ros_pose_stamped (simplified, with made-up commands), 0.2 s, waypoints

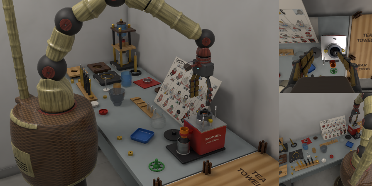R 473 -498 237, 0 0 -100, -33 -94 0, 92. Camera -686 -1222 907, 65 62 -43, 69 -73 -2
pose: {position: {x: 0.4731, y: -0.4977, z: 0.2371}, orientation: {x: -0.986, y: 0.168, z: -0.002, w: 0.001}}
gripper: {position: 0.0920}

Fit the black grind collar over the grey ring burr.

pose: {position: {x: 0.4975, y: -0.4497, z: 0.2412}, orientation: {x: -0.987, y: 0.159, z: -0.002, w: 0.001}}
gripper: {position: 0.1037}
